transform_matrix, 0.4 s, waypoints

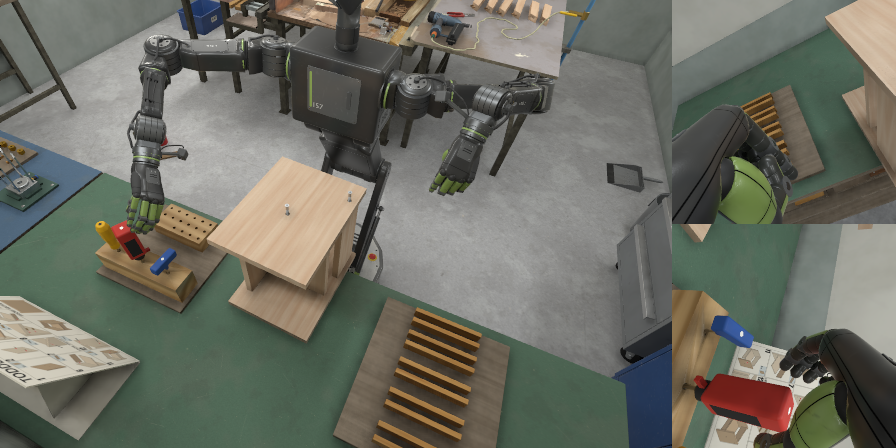R 631 -288 1037, 63 -32 -71, 42 91 -3, 67, tips 15 6 124, 21 88 125, 4 88 125, -12 89 122, -27 88 110. L 306 362 1158, 3 -22 -97, -100 -7 -1, 0, tips 21 -44 80, 18 -48 125, 7 -44 74, -10 -40 67, -22 -39 59. Base. Camera 995 379 1778, -60 -22 -77, -41 91 6
right matrix: -0.650 0.423 0.632 0.631 0.283 0.906 -0.315 -0.288 -0.705 -0.026 -0.708 1.037; gripper: 0.067; thumb: 0.015 0.006 0.124; index: 0.021 0.088 0.125; middle: 0.004 0.088 0.125; ring: -0.012 0.089 0.122; little: -0.027 0.088 0.110
left matrix: 0.070 -0.997 0.029 0.306 -0.972 -0.075 -0.223 0.362 0.225 -0.013 -0.974 1.158; gripper: 0.000; thumb: 0.021 -0.044 0.080; index: 0.018 -0.048 0.125; middle: 0.007 -0.044 0.074; ring: -0.010 -0.040 0.067; little: -0.022 -0.039 0.059
base: 0.000 0.000 0.000

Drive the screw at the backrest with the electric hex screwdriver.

right matrix: -0.641 0.459 0.616 0.659 0.305 0.888 -0.344 -0.294 -0.705 -0.033 -0.709 0.987; middle: 0.004 0.089 0.125; ring: -0.013 0.089 0.122; little: -0.028 0.091 0.108
left matrix: 0.075 -0.997 0.032 0.307 -0.972 -0.080 -0.223 0.363 0.224 -0.014 -0.974 1.158; thumb: 0.021 -0.045 0.081; index: 0.017 -0.048 0.124; middle: 0.006 -0.044 0.074; ring: -0.010 -0.040 0.066; little: -0.022 -0.039 0.060
